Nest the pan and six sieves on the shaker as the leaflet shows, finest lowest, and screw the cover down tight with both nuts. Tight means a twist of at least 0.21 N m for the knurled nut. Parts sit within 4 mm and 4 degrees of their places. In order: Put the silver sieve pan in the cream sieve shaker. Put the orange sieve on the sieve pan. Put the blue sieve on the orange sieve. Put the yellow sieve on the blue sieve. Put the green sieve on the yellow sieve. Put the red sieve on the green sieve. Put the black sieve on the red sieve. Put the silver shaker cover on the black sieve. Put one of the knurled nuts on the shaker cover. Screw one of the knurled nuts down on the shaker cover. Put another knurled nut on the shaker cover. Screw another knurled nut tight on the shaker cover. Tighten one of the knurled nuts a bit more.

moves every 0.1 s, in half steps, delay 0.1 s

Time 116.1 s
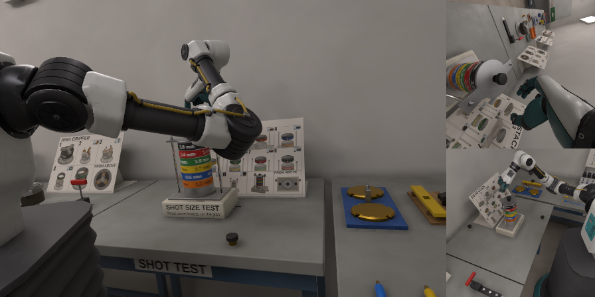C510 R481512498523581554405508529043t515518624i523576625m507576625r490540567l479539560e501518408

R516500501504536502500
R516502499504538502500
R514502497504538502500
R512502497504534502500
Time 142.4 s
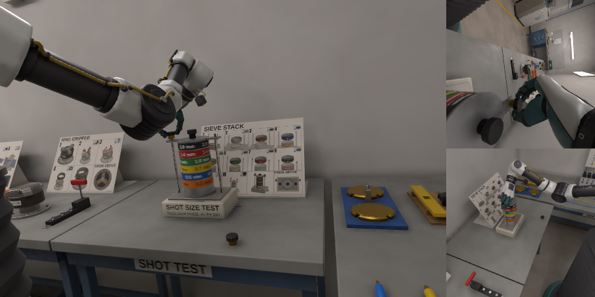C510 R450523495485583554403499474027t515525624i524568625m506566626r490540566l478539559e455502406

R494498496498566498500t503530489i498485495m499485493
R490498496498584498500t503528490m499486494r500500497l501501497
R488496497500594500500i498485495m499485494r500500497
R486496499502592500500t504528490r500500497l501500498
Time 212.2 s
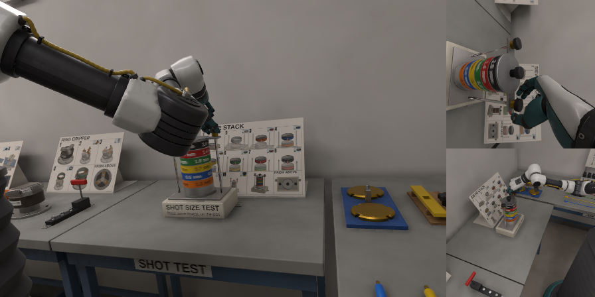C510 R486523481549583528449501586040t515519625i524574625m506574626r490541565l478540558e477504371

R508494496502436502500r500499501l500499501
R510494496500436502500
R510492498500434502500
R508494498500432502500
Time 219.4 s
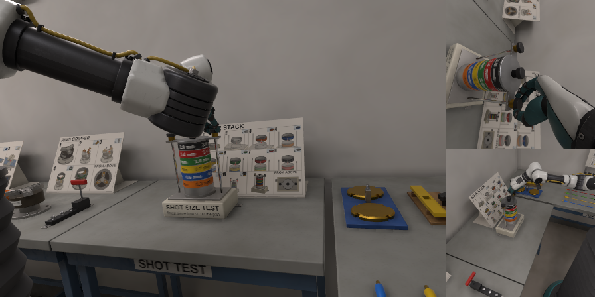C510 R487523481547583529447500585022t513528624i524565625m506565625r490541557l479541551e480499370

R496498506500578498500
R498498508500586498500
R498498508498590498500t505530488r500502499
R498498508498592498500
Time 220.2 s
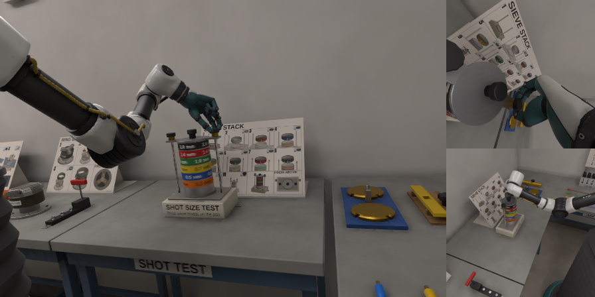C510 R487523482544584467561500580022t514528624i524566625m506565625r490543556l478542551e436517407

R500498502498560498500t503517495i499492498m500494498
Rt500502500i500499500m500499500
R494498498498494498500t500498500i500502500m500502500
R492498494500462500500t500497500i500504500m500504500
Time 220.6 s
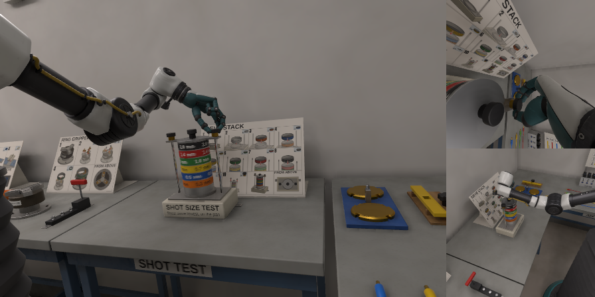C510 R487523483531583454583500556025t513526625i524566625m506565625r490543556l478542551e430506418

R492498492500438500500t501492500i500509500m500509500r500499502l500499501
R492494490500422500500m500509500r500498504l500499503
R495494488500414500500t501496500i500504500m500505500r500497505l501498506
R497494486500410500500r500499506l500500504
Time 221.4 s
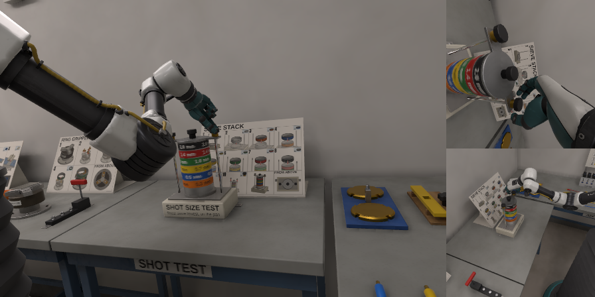C510 R487523482556582507487500599040t515519624i524575625m506574625r490540564l478540557e456520387

R500494490500424502500l500500502
R502496492500428502500
R504494494500432504500
R506494496500436504500l501499501
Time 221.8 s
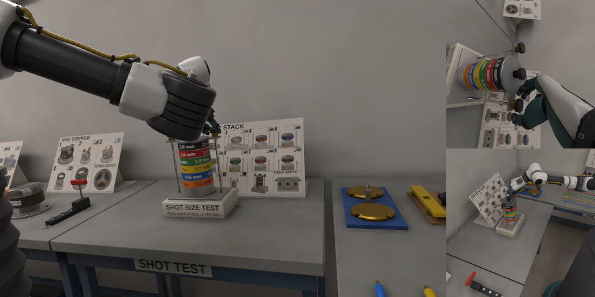C510 R486524481545583534438501578040t515519624i524575625m506574625r490541566l478540559e479500370

R510494496500438502500
R510494496502436502500
R510494496502434502500
R506494498500430502500
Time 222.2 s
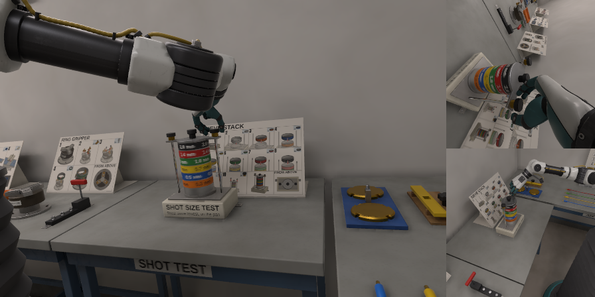C510 R487523481524583551409500542040t515519624i524575625m506574625r490540566l479539560e484489370

R504496498500432500500t500511500i500489500m500490500
R502496500500438500500t500512500i500488500m500489500
R502498498498448500500t500505500i500495500m500495500
R498498498498466500500t501506498i499497498m500499498r500500499l500500499
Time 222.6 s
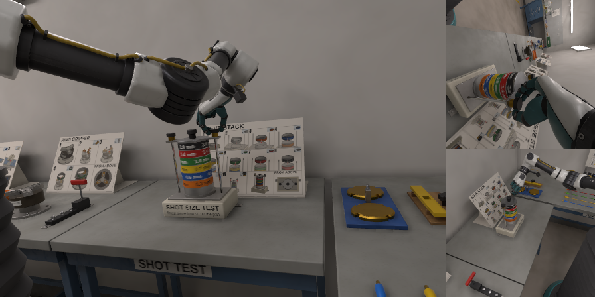C510 R488523481498582557400500497025t515527625i524568626m506567625r490540566l479539560e475494387

Rt501517494i498491497m500494497r500500497l500500497
Rt502529489i498487495m499489495
Ri498486496r500500497l501500497
R494496496498500500500t502528490i498485496m500488496r500500497
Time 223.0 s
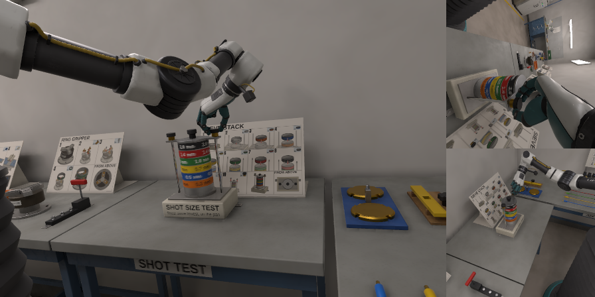C510 R488523481492582556401500487023t515528624i523567625m506565624r490540563l479539557e471492396

R494496496498498500500l501501498
Rr500500497l500500498
R496496496500518498500t503529489l500500498
R494496496500540498500r500500497l500500498
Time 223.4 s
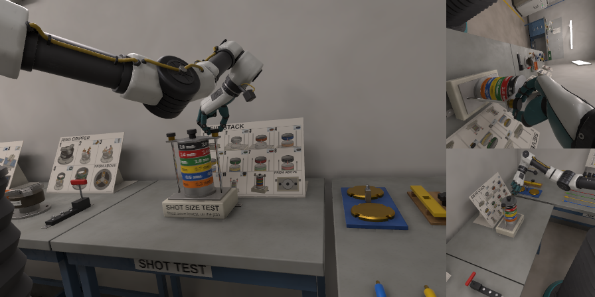C510 R488523481492583555401499487022t515528624i523566625m507565624r491540560l479539554e470491397

R492496496500554498500
R492498496500562500500
R490498498500568500500r499501499l500501499
R490498500500568500500
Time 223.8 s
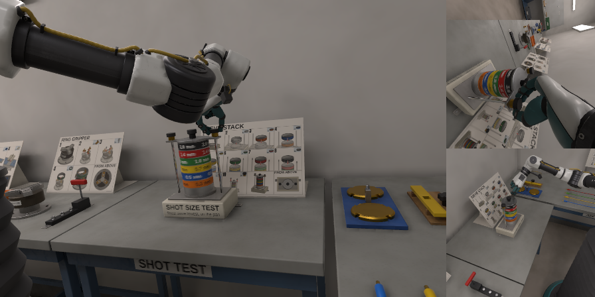C510 R488523481515583554404501527022t514528624i523566625m507565624r491540558l479540553e479493379

R490498500500568500500
R490498502502566500500r500501499l500501499
R490498504502564500500
R490498504502566500500
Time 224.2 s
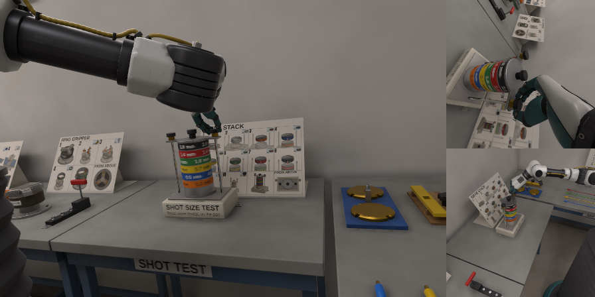C510 R487523481538583541426500568022t514528624i523566625m506565624r490541557l478541551e484490368

R492498506500572500500i499487496r500502499
R494498506500576498500
R494498506500576498500
R496498508500582498500
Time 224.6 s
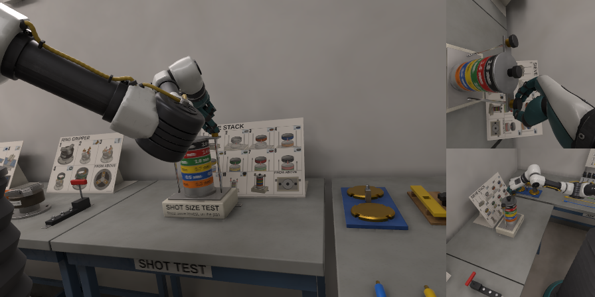C510 R487523482552583518468499595022t513528624i524566625m507565624r490543556l478541551e472509375

R498498508498588498500
R498498508498590498500
R500498508498592498500
R500498506498590500500
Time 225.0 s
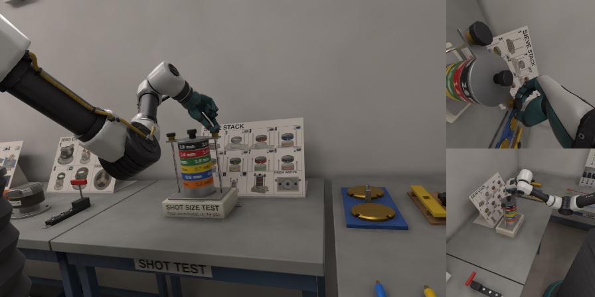C510 R487523482553583485528499596022t514528624i524565625m507565624r490543556l478541551e446521396

R502498506498588498500
R502498504496580498500t505529489m499488495
R500498502498568498500t504521493i498491497m499492496
R498496500498538498500t501506498i500497499m500498499
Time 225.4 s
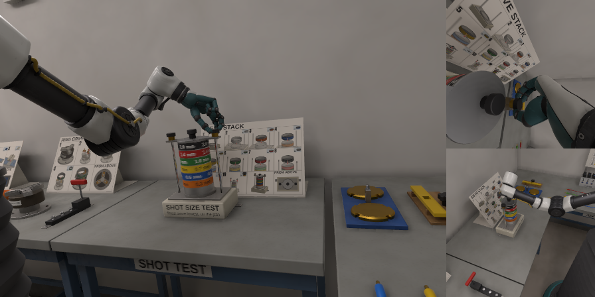C510 R487523483535583457577500564022t514528624i524566625m506565624r490543556l478541551e432511414

R496496498498504500500t500499500i500501500m501501500
R494496496500470500500t500497500i500503500m501503500
R492496494500444500500t500495500i500505500m500505500
R492496490500424500500t501492500i500508500m500509501r500499502l501498503
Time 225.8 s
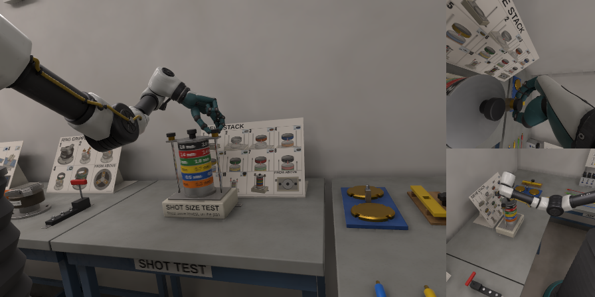C510 R487524483537583459574500567028t513525624i524568625m507568624r490543556l478541551e431509416

R495496488500416500500t501494500i500506500r500498506l500498505
R495496488500412500500t501497500i500503500m500503501r500498504l500499504
R497494488500412500500t501500500r500498506l500500502
R498494490500414500500r500499505l500500502
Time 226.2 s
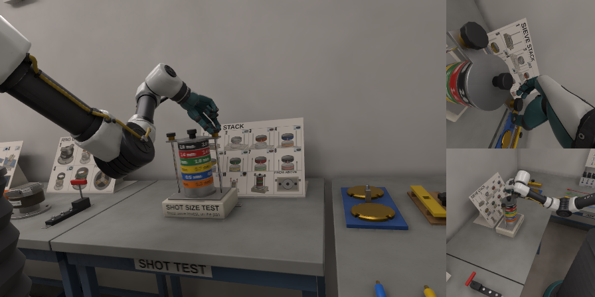C510 R487524482555583487522500597041t514518624i524575625m507575625r490541561l478540555e442521399

R498496490500416502500
R500496490500420502500
R500494490500424502500r500500501l501500502
R500494492500428504500
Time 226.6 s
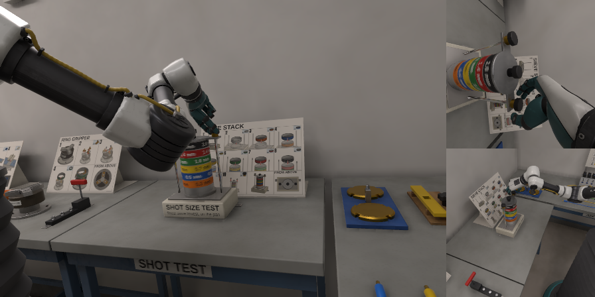C510 R487524481553582520464501593040t515519624i524575625m507574625r490540565l478539557e467513378

R502494494500430504500
R506494494500434504500l500500501
R510494496502436502500
R510494496502436502500
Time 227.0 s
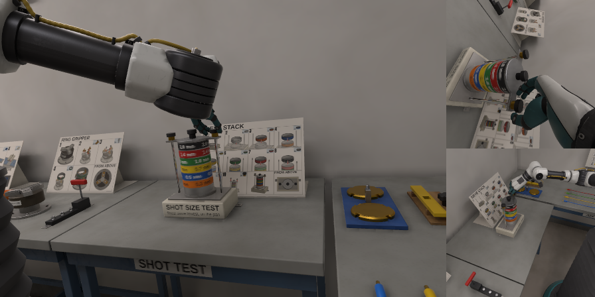C510 R486524481537583542423501564040t515519624i524575625m507574625r490540566l479539559e483492368

R510494496500434502500
R508494498500430502500
R506494500500432502500t500508500i500492500m500492500
R504496500500438502500t500511500i500489500m500488500
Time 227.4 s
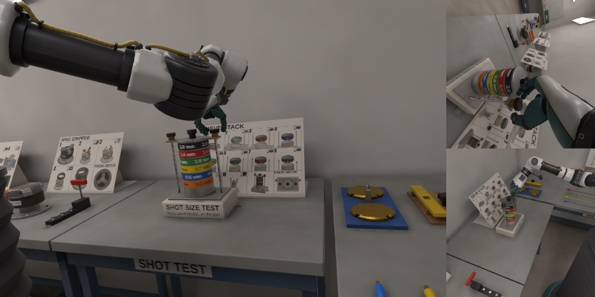C510 R488523481512583555402500521040t515519624i524574625m507574625r490540566l479539559e481492376

R502498498500442500500t500511500i500489500
R498498496498458500500t500503500i499501500m499500500
Rt500506498i499496499m499496498r500500499
R498498496498510498500t501519494i498491497m499491496r500500497l500500498
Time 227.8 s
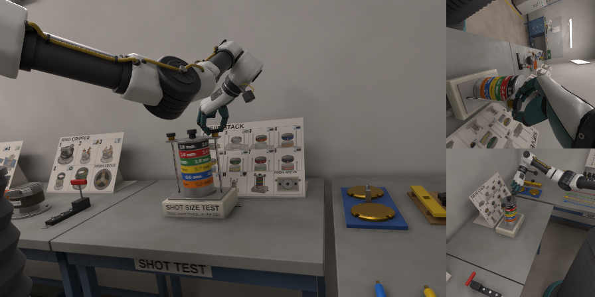C510 R488523481491582556401499486026t515526625i524568626m506566626r490540566l479539559e471492395

R496498496498536498500t503529489i498485495m499485494
R492496496498552498500i498485495r500500497l501500497
R492496496500562500500t503529489i498484495m500485494r500500497
R492496498500566500500t504529489r500500497l501501498
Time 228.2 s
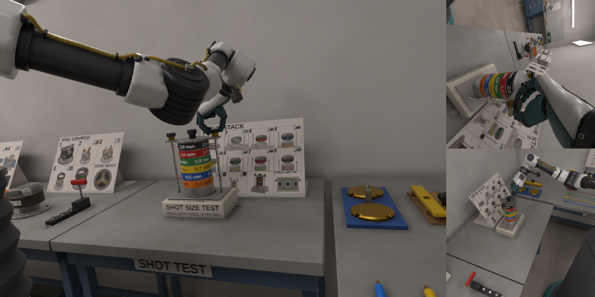C510 R488523481507583555401501512022t515528624i524566625m505564625r490540562l479539557e476494385

R490498498500570500500r500500497l500500498
R490498500500568500500
R490498500500566500500r500501497l500500498
R490498502502566500500
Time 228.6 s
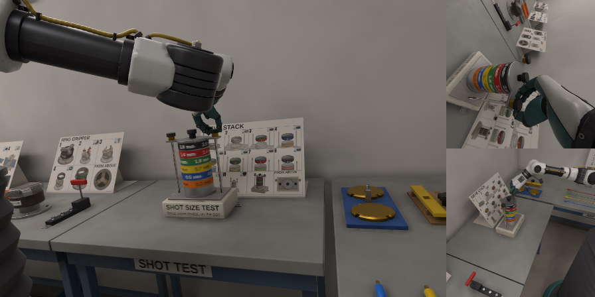C510 R487523481532583545418501557022t513527624i524565625m506564625r490540559l479540554e484490369

R490498502502566500500i498486496l500501498
R492498504500570500500
R494498506500574500500t507530489r499501499l500501498
R494498506500578498500
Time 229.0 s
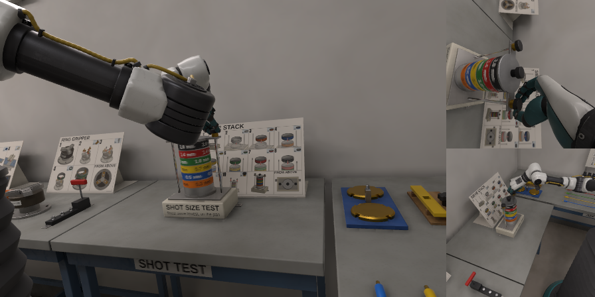C510 R487523482549583526453500588022t513527624i524565625m506564625r490541557l478541552e478502371

R496498506500582498500
R498498506498588498500t506529489r500501499l500501500
R498498506498590498500
R498500506498590498500
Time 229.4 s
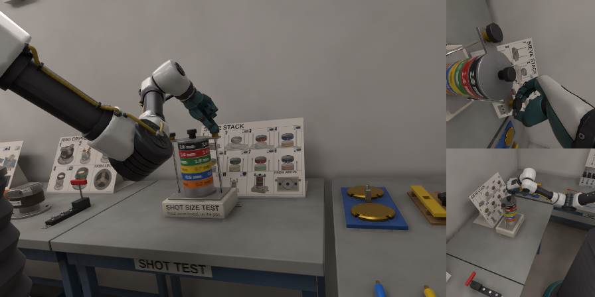C510 R487523482555583495509500600022t515528624i524565625m506564625r490542556l478542551e454520389

R500500506498592498500t505528489m499487494
R500498506498590498500
R500498506498582498500
R500498504498572498500
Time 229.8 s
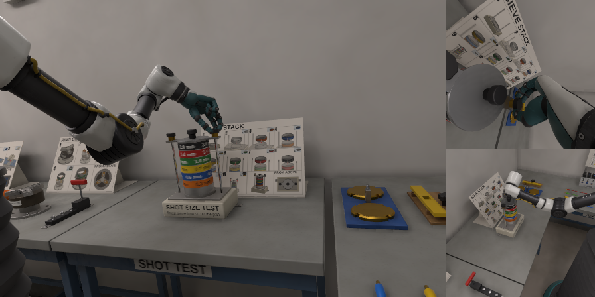C510 R487523482541583463566500575022t515528624i524565625m506564625r490542556l478542551e435515409

R498498500500546498500
R496496498500520498500
hold
hold
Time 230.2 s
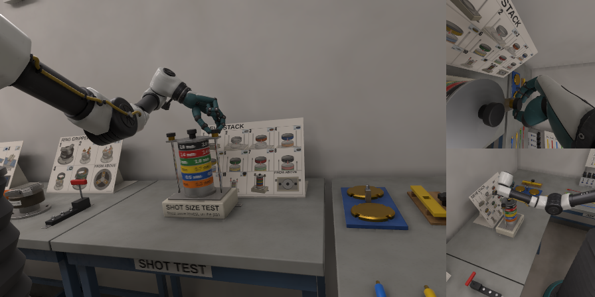C510 R487523483531583453584500554022t515528624i524566625m505564625r490542556l478542551e430505418

R494498498500498500500t504523492i498488496m500489495
R494498498500490500500t502509498i499495499m500496499
R492498496498470500500t500499500i500501500m500501500
R492498496498446500500t500497500i500503500m500503500
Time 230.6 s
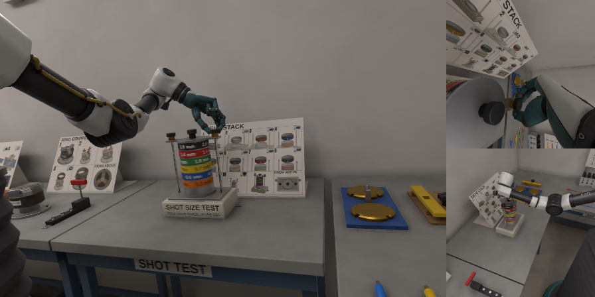C510 R487523483533583455581499559023t515527624i523566626m505565625r490542556l478542551e430506418

R492498492500426500500t500495500i500504500m500504500
R495496488500416500500t500491500i500508500m500509500r500498503l500500502
R495494486500412500500i500505500m501507500r500498506l501498505
R497494488500412500500t500497500r500498506l501497504
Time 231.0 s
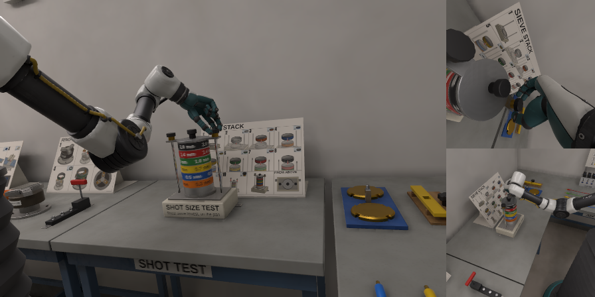C510 R487524482552583478540500592038t514520624i523573626m505572626r490541558l478542552e438519404

R498494490500412500500r500500502l501498504
R498494490500414502500t501501500r500500502l500500503
R498494490500420502500r500500502
R500496490500422502500l500500502
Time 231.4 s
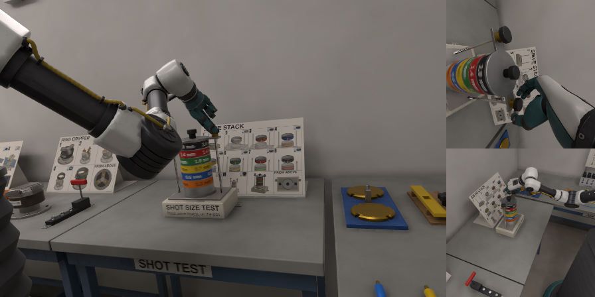C510 R487524482555582512479501598041t515519624i523574626m506575625r490540563l478540557e460518384

R500496490500426502500r500500502
R502494492500430504500r500500502
R504494494500434504500r500500502l501500501
R506494496502438502500
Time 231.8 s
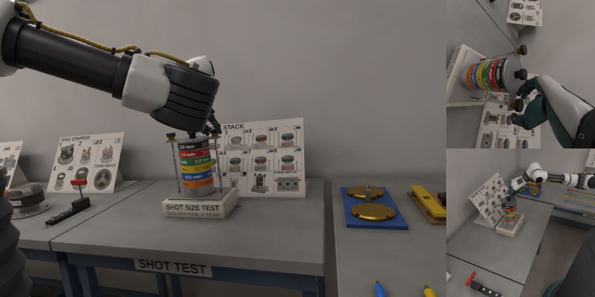C510 R486524481542583537432501574041t515519624i523574626m506575625r490540565l478539559e481497369

R508494498502438502500
R510492498500434502500
R508494498500430502500
R504494498500430500500t500505500i500494500m500494500
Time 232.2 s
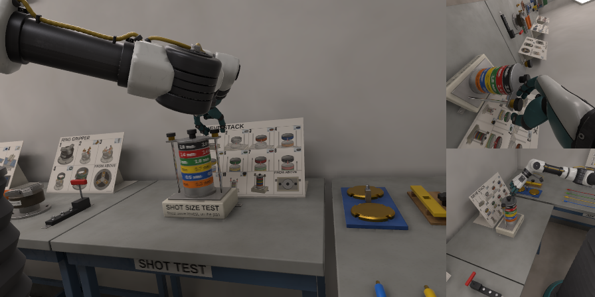C510 R488523481520583552407500536041t515519624i523574626m506575625r490540566l479539560e483490371

R504496498500436500500t500511500i500488500m500488500
R502498498500442500500t500511500m500489500
R498498498498456500500t500508501i500499500m500494500
R498498496498474500500t500503499i499494498m500496498
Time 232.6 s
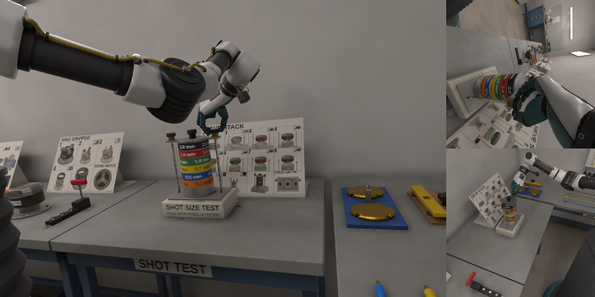C510 R488523481495582557400500492025t515526625i524567626m506565626r490540566l479539560e474493390

R498498496498504498500t501516495i499489497m499492496r500500498l500500498
R496498496498532498500t502527489i498484495m499487494r500500497
R494498494498550498500t503530488i498484495m499487494r500500497l500500497
R494498496500560500500t503530488i497482494m500486494r500500497
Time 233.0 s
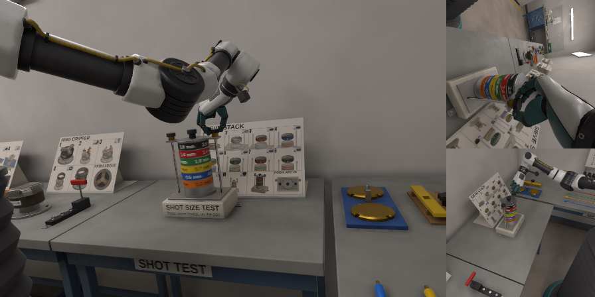C510 R488523481500583556400500500022t515527624i524566625m506564625r490540564l479539558e473493391

R492498498500566500500t504530489r500500497l501500498
R490498498500568500500r500500497l501501498
R490498500500568500500r500500497l501501498
R490498500500566500500t505529489i498483495l500500498
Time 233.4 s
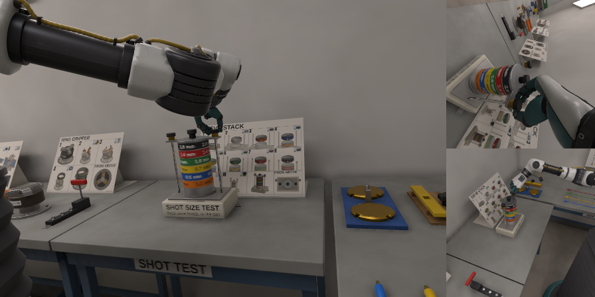C510 R487523481525583550411500545022t514527624i523565625m506564625r490540560l479540555e482491372

R490498502500566500500i498484495r500501497l500500498
R490498502500566500500t505528490m499487495l500500498
R492498502502570500500
R494498504502574498500t506527490i499485495m499488495r499501499l500501499
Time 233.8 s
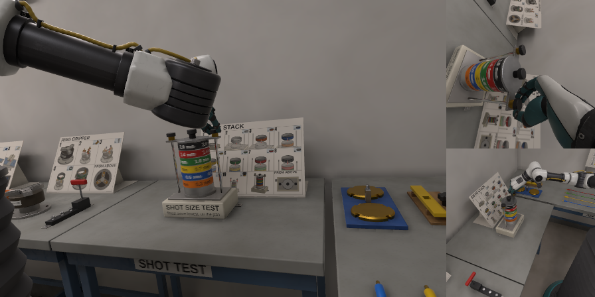C510 R487523482544583533440500580022t513527624i523565626m506564625r490541557l479540552e481496369

R494498504500576498500t506526491m500488495l500501499
R496498506498580498500r500501499
R498498506498586498500t505525492i497486496r500502499l500501499
R498498506498590498500
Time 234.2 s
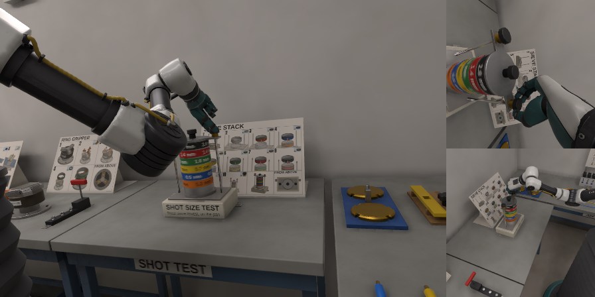C510 R487523482555583506490499600022t514527624i525565626m506564625r490542556l478541551e462517382

R498500506498590498500t504524492m500490496
R500500506498590498500i498486496
R500498504498590498500t505524492i498487496
R500498504498584498500t505523492
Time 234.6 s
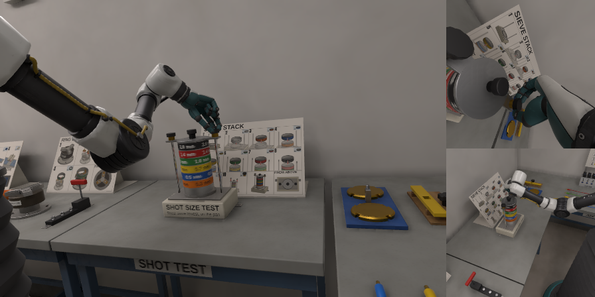C510 R487523482547583472551500586022t514527624i524565626m506564625r490543556l478542551e439519404

R500498504498576498500t504521493i498488496m499491496
R498498500498550498500t502510498i500495499m500496499
R496498498500518498500t500499500i500501500m500501500
R492498496500482500500t500498500i500503500m501503500
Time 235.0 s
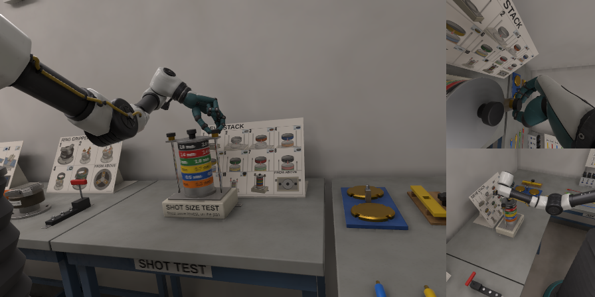C510 R487523483531583454583500556023t514526624i524565626m506564625r490543556l478542551e430506418

R490498494500454500500t500496500i500504500m500504500
R490496492500432500500t501492500i500509500m500509500r500499502l500499501
R494496490500420500500t501494500m500509499r500498506l501498505
R497494488500412500500t501497500i500504499m500506499r500499504l500498504
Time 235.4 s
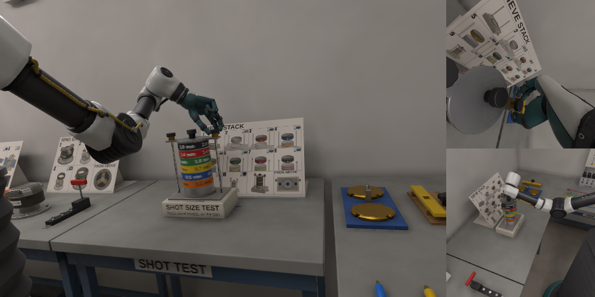C510 R486524483545583468558500582037t515520624i524573626m506572626r490542557l478541552e433515410

R497494488500410500500m500501500r500497504l501498504
R499494488502410500500i500499500r500498504l501498503
R499496488502412500500l501499503
R498496490500418502500
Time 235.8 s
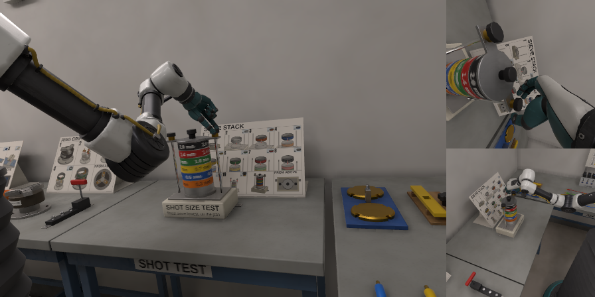C510 R487524482557582502496500600041t515519624i524575625m506575625r490539563l479538557e452521390

R500496492500422502500r500500502
R500494492500424502500r500501502l500501501
R502494492500430504500
R504494494500434504500l500500501
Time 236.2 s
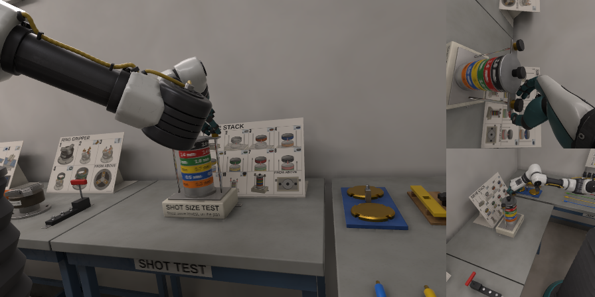C510 R486524481547582531443501582041t515519624i524574626m506575625r490540566l479539559e476504371

R508494496500438502500
R510494496500438502500
R510492496502434502500
R508492498502432502500
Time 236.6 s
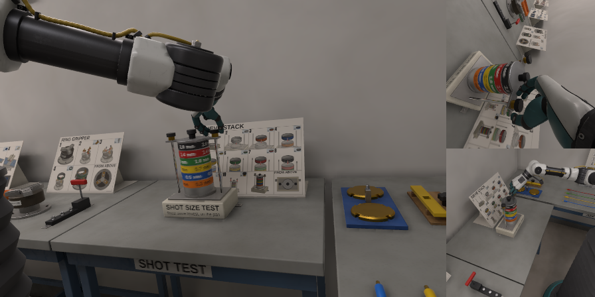C510 R487524481528583548413501549041t515519624i524574626m506575625r490540566l479539560e484490369

R506494498500430502500t500503500i500496500m500496500
R504496498500434500500t500512500i500487500m500488500
R502498500500440500500m500488500
R500498498498454500500t500509500i500497500m500494500
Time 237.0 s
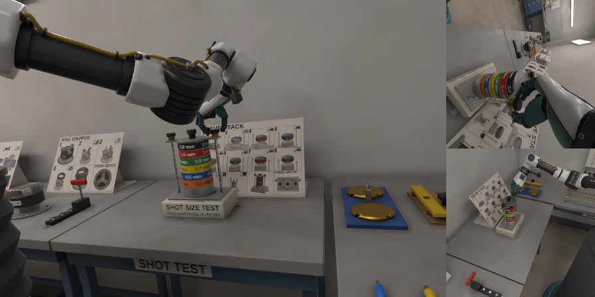C510 R488523481502582557400500503027t515526624i524568626m506567626r490540566l479539560e477494384

R498498498498474500500t500503499i499494498m500497498
Rt500515495i498489496m500493496r500500498l500501498
Rt502527490i498484495m499488494r500500497l501500497
Rt503531488i498483494m499487494r500500497l501501497
